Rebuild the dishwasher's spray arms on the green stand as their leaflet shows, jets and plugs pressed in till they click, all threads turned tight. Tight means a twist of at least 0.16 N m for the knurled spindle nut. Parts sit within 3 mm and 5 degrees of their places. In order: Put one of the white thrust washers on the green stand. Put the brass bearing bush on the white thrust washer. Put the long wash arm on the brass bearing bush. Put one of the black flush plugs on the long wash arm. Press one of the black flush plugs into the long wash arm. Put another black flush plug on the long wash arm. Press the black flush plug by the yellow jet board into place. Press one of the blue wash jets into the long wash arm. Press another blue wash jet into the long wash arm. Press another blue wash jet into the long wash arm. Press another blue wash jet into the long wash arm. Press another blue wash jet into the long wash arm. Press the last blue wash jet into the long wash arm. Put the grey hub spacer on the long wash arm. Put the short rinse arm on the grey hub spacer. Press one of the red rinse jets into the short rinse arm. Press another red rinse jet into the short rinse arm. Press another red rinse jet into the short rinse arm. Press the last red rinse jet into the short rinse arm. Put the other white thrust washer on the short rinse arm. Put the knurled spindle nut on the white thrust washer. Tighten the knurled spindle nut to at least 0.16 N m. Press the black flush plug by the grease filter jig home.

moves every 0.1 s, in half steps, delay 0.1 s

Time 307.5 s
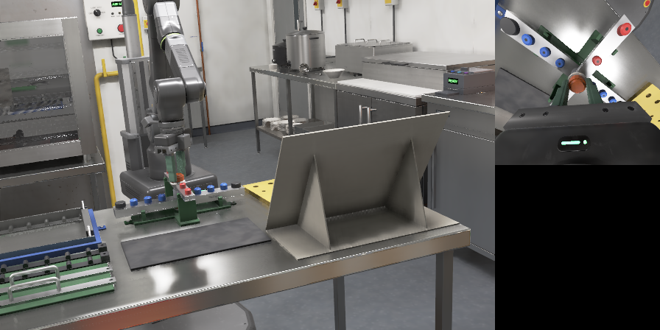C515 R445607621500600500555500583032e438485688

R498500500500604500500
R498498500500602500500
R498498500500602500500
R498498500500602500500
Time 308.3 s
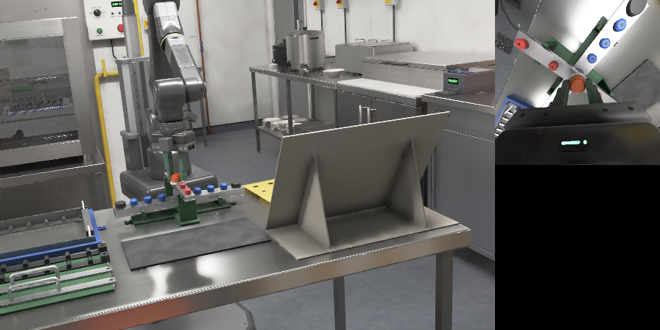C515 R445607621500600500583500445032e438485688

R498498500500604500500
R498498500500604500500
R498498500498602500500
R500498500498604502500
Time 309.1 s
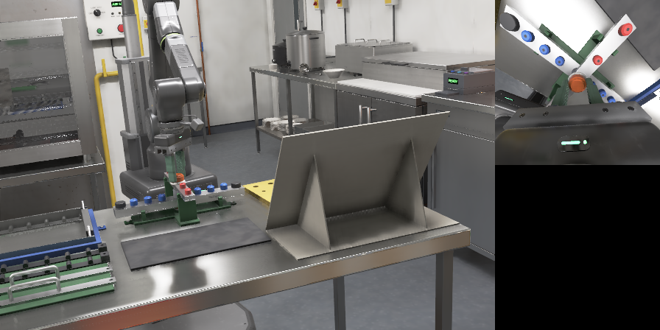C515 R445607621500600500448500415034e438485688

hold
hold
R500500500498504500515
hold
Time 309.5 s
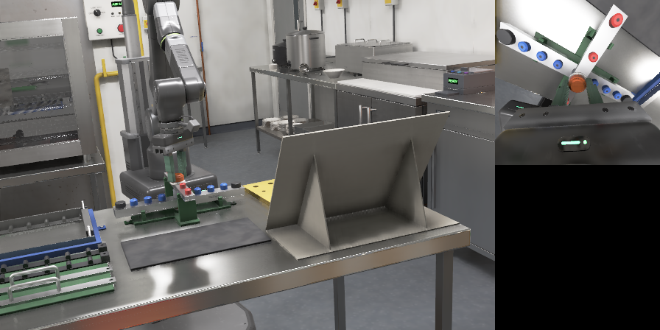C515 R445607621500600500440500420033e438485688

R500500500500502500500
hold
hold
hold
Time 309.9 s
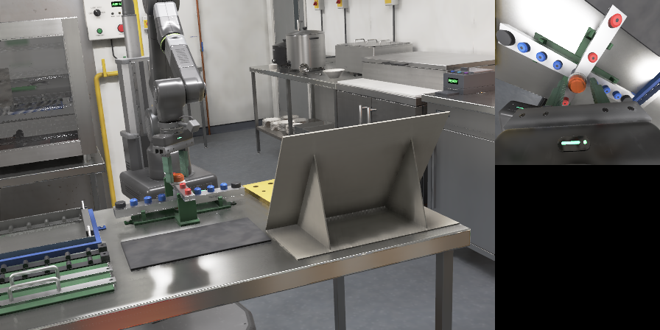C515 R445607621500600500440500420048e438485688

hold
hold
R500482502
R500464502
R498444502
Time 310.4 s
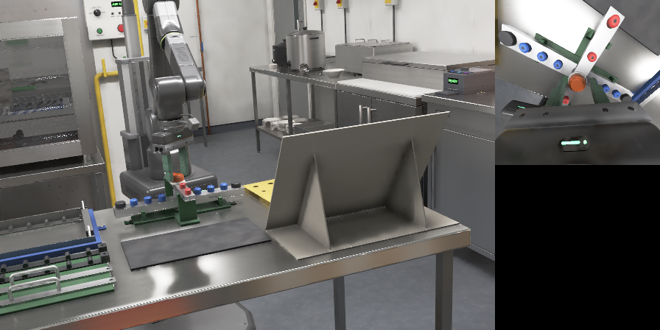C515 R445605621500600500439500420048e438485689

R498428502
R500418502
R500416502
R500418500
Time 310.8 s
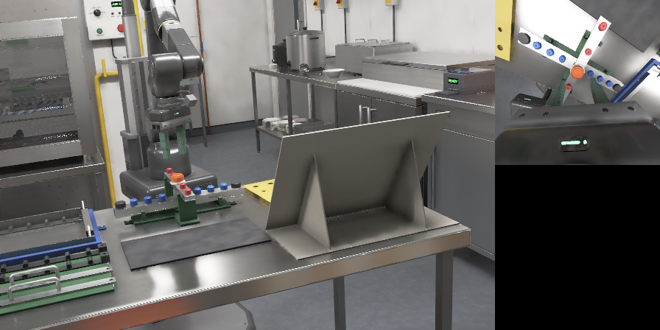C515 R445589621500600500439500420048e435482698

R500422500
R500440502
R500460502
R500480500
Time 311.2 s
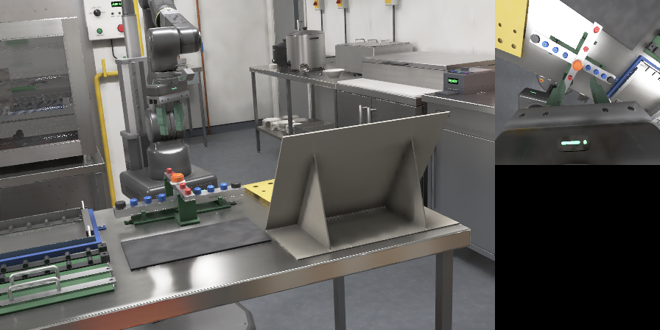C515 R445574621500600500439500420048e432480705

hold
hold
hold
R487508498500488500492
R474516493500476500500
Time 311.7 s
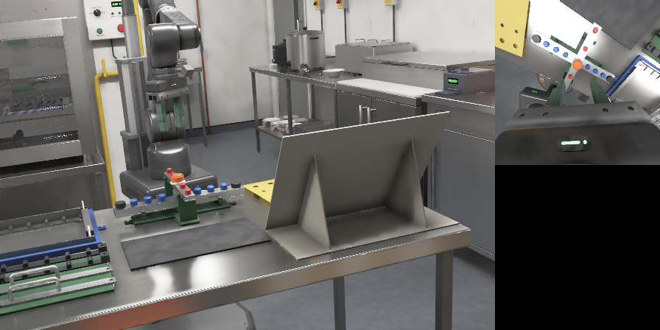C515 R445572621500600500439500420048e432480706

R465520489500470500500
R461524488500464500500
R459524488500462500500
R461524488498462500500
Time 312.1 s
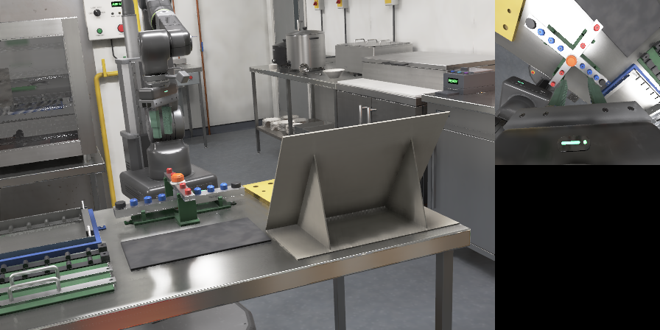C515 R438577619500600501459501409040e431481703

R461526488498462500500
R459526488500464500500
R459524488500464500500
R460524486500462500500
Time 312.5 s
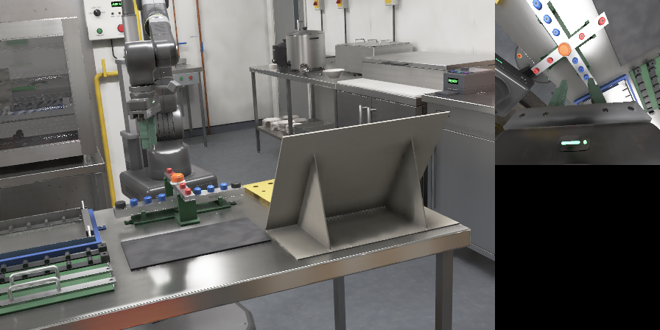C515 R429583615500600500487500401040e430482698

R465524489500462500500
R467524490498464500500
R470524492498464502500
R472526492500464502500
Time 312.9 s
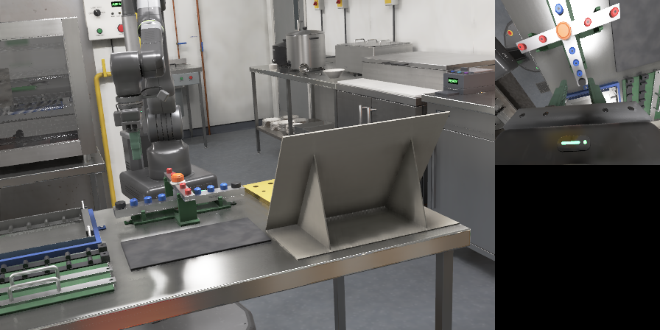C515 R421588612500600500515500401040e429483692

R465544489500476500500
R458562486
R461570490500498500500
R470568492
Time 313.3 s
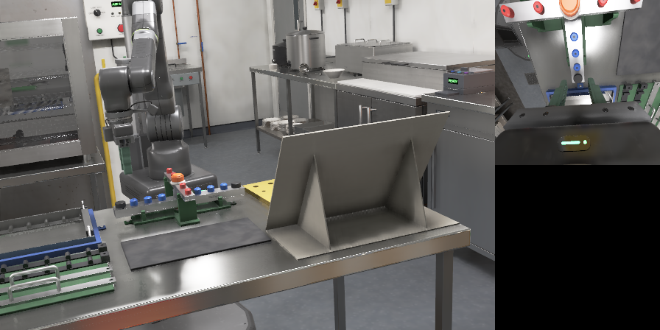C515 R413598609500600500533500406040e427486684

R479556496
R485540499
R492518500
R498504500
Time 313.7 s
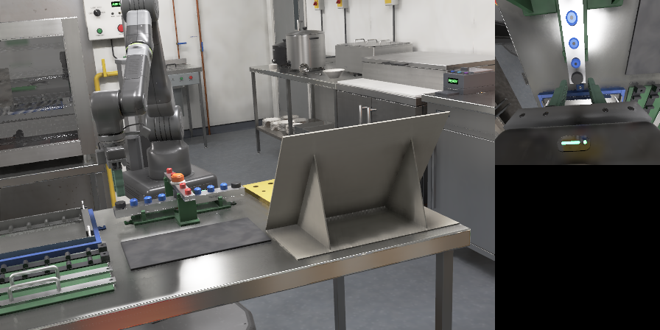C515 R408611608500600500533500406040e425490675

hold
hold
hold
R501512504
R501526504498502500500
